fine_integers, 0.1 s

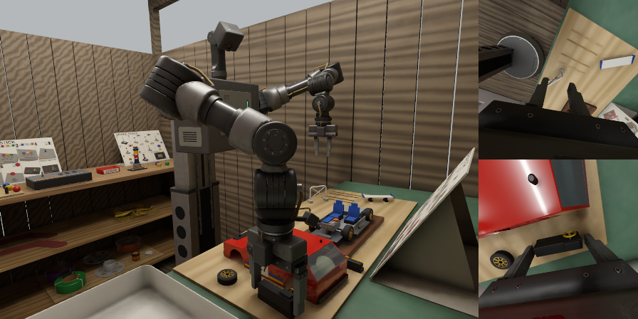R 556 -475 877, 0 0 -100, 97 -24 0, 97. L 397 249 1046, 0 1 -100, 100 10 0, 38. Base. Camera 787 -906 1215, -58 80 -16, 82 58 -3
55556,-47549,87656,-24721,-19341,4,9704,39696,24920,104604,-21076,-23276,-84,3813,0,0,0

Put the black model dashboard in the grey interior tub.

55571,-47554,87635,-24729,-19341,-2,5704,39722,24922,104587,-21074,-23275,-79,3813,-6,0,6
